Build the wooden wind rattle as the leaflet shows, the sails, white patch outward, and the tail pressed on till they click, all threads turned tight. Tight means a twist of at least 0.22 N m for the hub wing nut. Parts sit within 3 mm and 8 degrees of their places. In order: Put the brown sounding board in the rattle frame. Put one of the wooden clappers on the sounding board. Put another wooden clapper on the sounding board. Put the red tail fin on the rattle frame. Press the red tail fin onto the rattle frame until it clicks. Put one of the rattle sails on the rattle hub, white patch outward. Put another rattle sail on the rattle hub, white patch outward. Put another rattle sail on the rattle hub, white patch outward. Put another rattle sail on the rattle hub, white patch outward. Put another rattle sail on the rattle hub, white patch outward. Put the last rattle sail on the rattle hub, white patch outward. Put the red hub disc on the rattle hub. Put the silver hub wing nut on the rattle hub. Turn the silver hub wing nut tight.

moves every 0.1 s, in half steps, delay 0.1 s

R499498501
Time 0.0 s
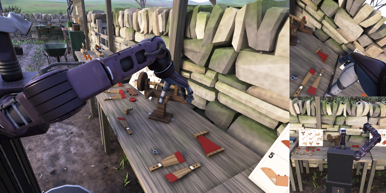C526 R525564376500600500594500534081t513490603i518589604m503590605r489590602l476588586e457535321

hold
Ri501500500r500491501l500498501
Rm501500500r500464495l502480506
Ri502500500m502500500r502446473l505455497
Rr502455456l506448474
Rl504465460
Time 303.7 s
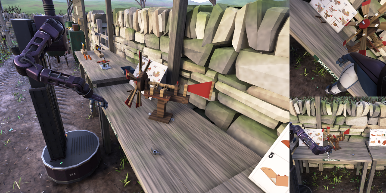C526 R431628463500600499587501550065t513501605i520578606m505579605r492534555l482533550e350559450

hold
hold
R500500503
hold
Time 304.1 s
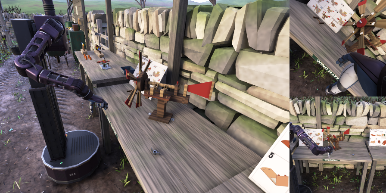C526 R431628462501600500587499549065t513501605i520578606m505579605r492534555l482533550e350559451

hold
B501496500
B503489500
B505481500
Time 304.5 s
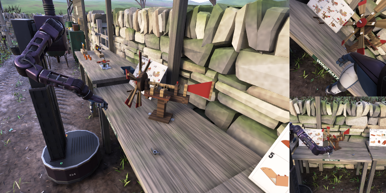C526 R431628462501600500587499549065t513501605i520578606m505579605r492534555l482533550e350559451

B506474500
B508467500
B510461500
B511455500
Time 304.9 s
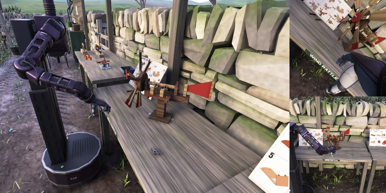C526 R438628451501600500587499549065t513501605i520578606m505579605r492534555l482533550e356559442

B512450500
B513447500
B514445501
B514443501
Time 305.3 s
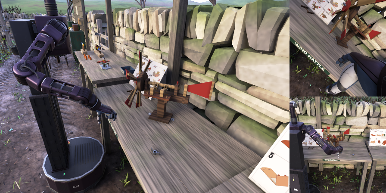C526 R452628430501600500587499549065t513501605i520578606m505579605r492534555l482533550e372559418

B514441500
B514441500
B514442500
B514445500
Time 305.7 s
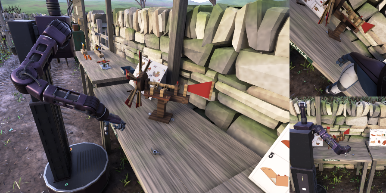C526 R465628411501600500587499549065t513501605i520578606m505579605r492534555l482533550e382559402

B514447500
B513450500
B511454500
B509460500
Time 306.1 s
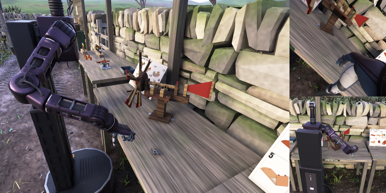C526 R479628390501600500587499549065t513501605i520578606m505579605r492534555l482533550e398559378

B508465500
B507472500
B505480500
B504487500
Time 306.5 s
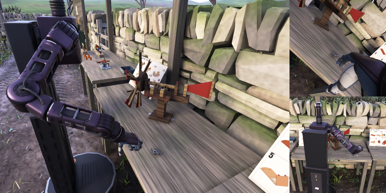C526 R486628379501600500587499549065t513501605i520578606m505579605r492534555l482533550e405559368

hold
hold
hold
hold
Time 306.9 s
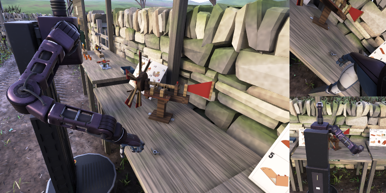C526 R487628379501600500587499549065t513501605i520578606m505579605r492534555l482533550e406559366

hold
hold
hold
hold
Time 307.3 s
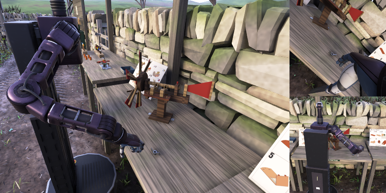C526 R487628378501600500587499549065t513501605i520578606m505579605r492534555l482533550e406559367

hold
hold
hold
hold
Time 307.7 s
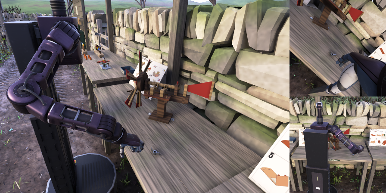C526 R487628378501600500587499549065t513501605i520578606m505579605r492534555l482533550e406559366

hold
hold
hold
hold
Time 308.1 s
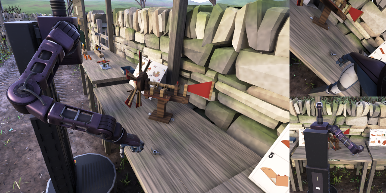C526 R487628378501600500587499549065t513501605i520578606m505579605r492534555l482533550e406559366

hold
hold
hold
hold
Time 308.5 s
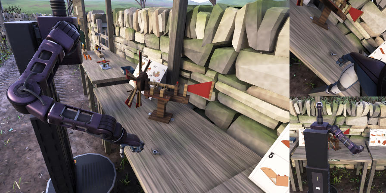C526 R487628378501600500587499549065t513501605i520578606m505579605r492534555l482533550e406559366

hold
hold
R518500516500494500500
R538500533500486500500
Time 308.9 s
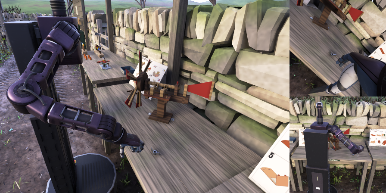C526 R487628379501600500586499550065t513501605i520578606m505579605r492534555l482533550e407559367

R561498552500478500500
R577500565499474501500
R585502574499470501500
R584508572500470500500
